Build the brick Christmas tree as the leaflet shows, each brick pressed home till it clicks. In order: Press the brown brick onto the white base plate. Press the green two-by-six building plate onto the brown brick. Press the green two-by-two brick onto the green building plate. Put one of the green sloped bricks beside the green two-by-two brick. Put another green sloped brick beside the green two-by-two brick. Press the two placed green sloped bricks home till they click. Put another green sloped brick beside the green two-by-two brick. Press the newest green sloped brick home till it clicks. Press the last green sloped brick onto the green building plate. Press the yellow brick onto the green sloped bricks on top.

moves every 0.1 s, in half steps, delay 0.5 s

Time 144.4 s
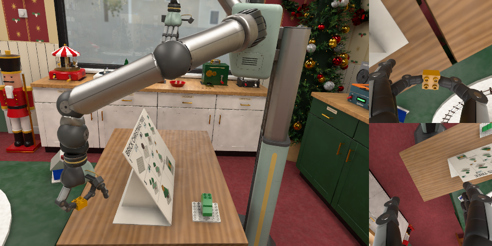C521 R488522564500600500476500403126t500425645i523574647m500574647r477574647e532437626 L431628403498600501443500418025t500523628i523423645m500480630r477411640e496520418

L605480494500536500500
L607486512500536500500
L607492529498532499500
L605498544498528499500
L605502556501524498500
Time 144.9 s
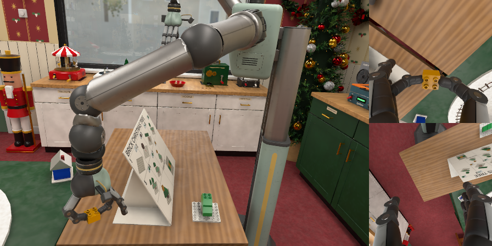C521 R489522564500600500476500403126t500425645i523574647m500574647r477574647e532437626 L451618382497600501419498441025t500523628i523422645m500480630r477411640e512509402

L604506564501522498500e569478488
L601510572501520498500
L598512579501516498500
L598514584501514498500
L595516587500516500500
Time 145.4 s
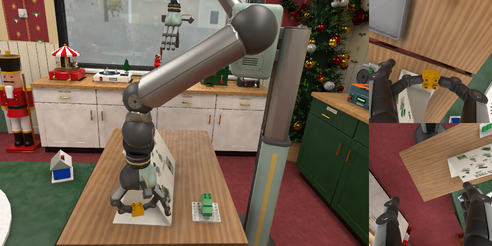C521 R489522565500600500476500403126t500425645i523574647m500574647r477574647e532437626 L479616388498600500405498468025t500523628i523422645m500480630r477411640e538499392

L594520589500516500500e517498500
L591522590500514500500
L583526584500512500500
L571528571501512498500
L549528549501512498500
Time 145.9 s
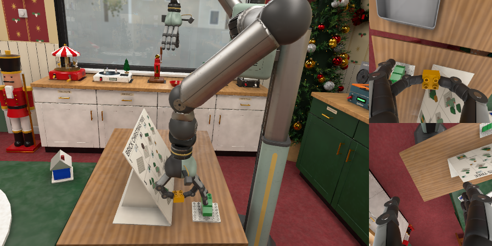C521 R489522564500600500476500403126t500425645i523574647m500574647r477574647e532437626 L506620409499600500401499485025t500523628i523422645m500480630r477411640e553493391

L528522528500508500500
L513512511502504501500
hold
hold
hold
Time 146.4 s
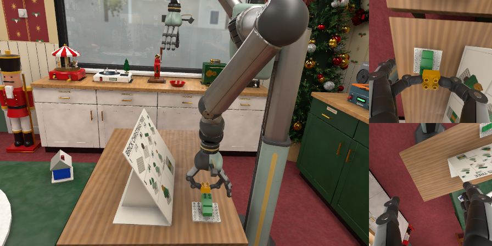C521 R489522565500600500476500403126t500425645i523574647m500574647r477574647e532437626 L527627431500600499400500498025t500523628i523422645m500480630r477411640e552494391

L501498503
hold
hold
hold
hold
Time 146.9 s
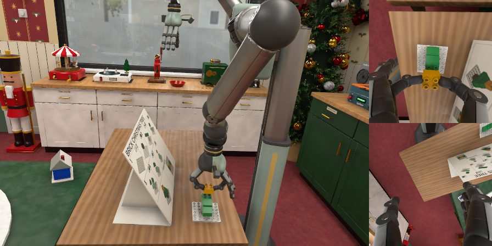C521 R489522564500600500476500403126t500425645i523574647m500574647r477574647e532437626 L530630433500600500400500500025t500523628i523422645m500480630r477411640e548496391

L500502496
L498504488
L499506491
L501506498500498500500
L501508503
L503510503
L504510501e477506504
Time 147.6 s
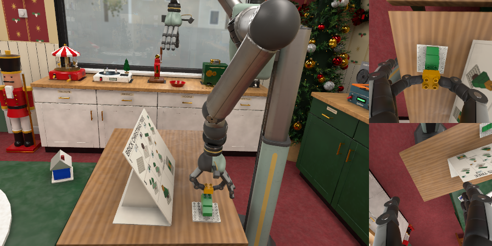C521 R489522564500600500476500403126t500425645i523574647m500574647r477574647e532437626 L529630433500600500400500500025t500523628i523422645m500480630r477411640e548496391

L504508500
L502508501
L502512501
L502516501
L502518501
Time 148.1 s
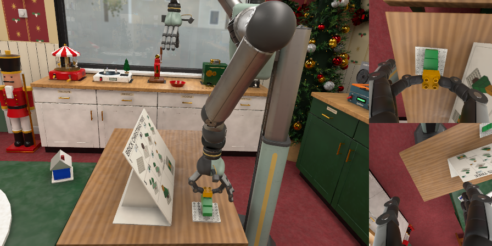C521 R489522564500600500476500403126t500425645i523574647m500574647r477574647e532437626 L529633431500600500400500499025t500523628i523422645m500480630r477411640e545497391

L502522501
L502522501
L502520501
hold
hold
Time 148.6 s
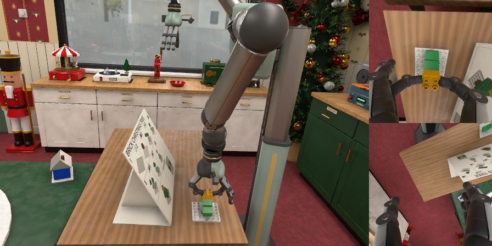C521 R489522565500600500476500403126t500425645i523574647m500574647r477574647e532437626 L529635431500600500400500500026t500523627i523422645m500480629r477411640e543498391

L502508501t500489497m500519493
L502500501t500496499m500507498
L502500501t500500499m500501500
L502500501t500501500m500499500
L502498501t500501500
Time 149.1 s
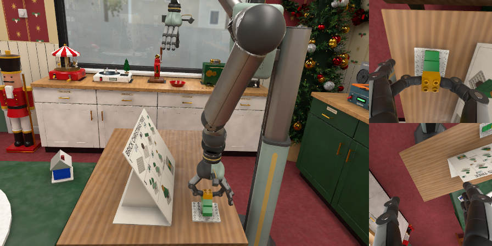C521 R489522565500600500476500403126t500425645i523574647m500574647r477574647e532437626 L529636431499600500400499499026t500523626i523422645m500479627r477411640e541499392

L502496501t500501500
L502490501t500504500i500497499m500497500r500498499
L502484501t500509501i500490495m500492501r500494496
L504478501t500513507i500487493m500487506r500491493
L504474501t500513512i500486492m500487510
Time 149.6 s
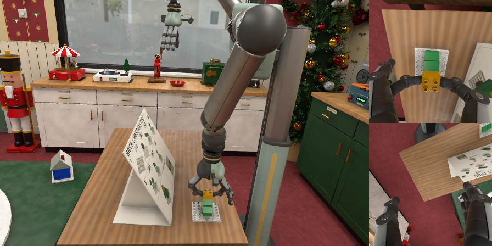C521 R488522564500600500476500403126t500425645i523574647m500574647r477574647e532437626 L529636431500600500400500500029t500524626i523422645m500478628r477411640e542499391

L501464496t500511514i500489493m500491512r500493494
L501452492t500510513i500490493m500494511r500493494
L502434473t500509508i500492494m500490509r500493494
L502422458i500494495
L504426457
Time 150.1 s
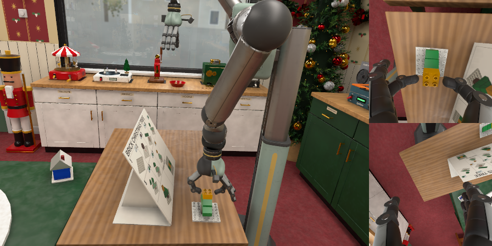C521 R489522564500600500476500403126t500425645i523574647m500574647r477574647e532437626 L529632431500600500400500499048t500534630i523412639m500468632r477406637e544496391

L503440465m500498500r500496496
L501462475i500499499
L500480485t500500499
L501492492r500496496
L501496496t500501500r500496496
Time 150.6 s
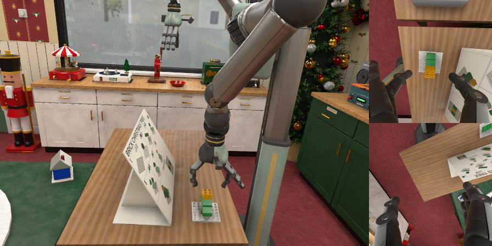C521 R489522564500600500476500403126t500425645i523574647m500574647r477574647e532437626 L529616424499600500400499499078t500549645i523399630m500453647r477401632e559484392

hold
hold
hold
hold
hold
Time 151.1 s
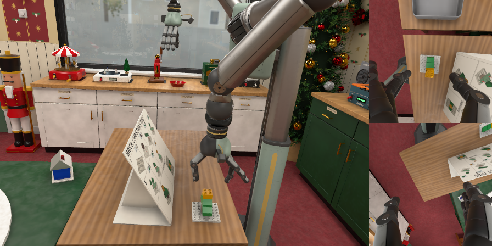C521 R488522564500600500476500403126t500425645i523574647m500574647r477574647e532437626 L529608419500600500400500500079t500549645i523398629m500452646r477401632e567476394

hold
hold
hold
hold
hold
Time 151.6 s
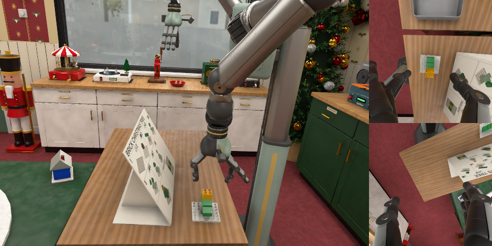C521 R489522565500600500476500403126t500425645i523574647m500574647r477574647e532437626 L529608419500600500400500500080t500550645i523398629m500452646r477401632e567476394

hold
hold
hold
hold
hold
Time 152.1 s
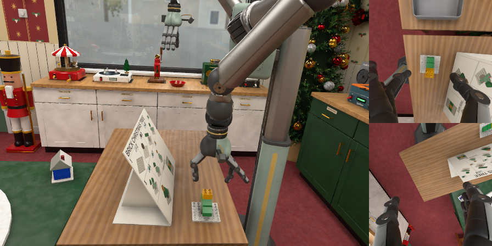C521 R489522564500600500476500403126t500425645i523574647m500574647r477574647e532437626 L529608419500600500400500500080t500550645i523398629m500452646r477401632e567476394

done
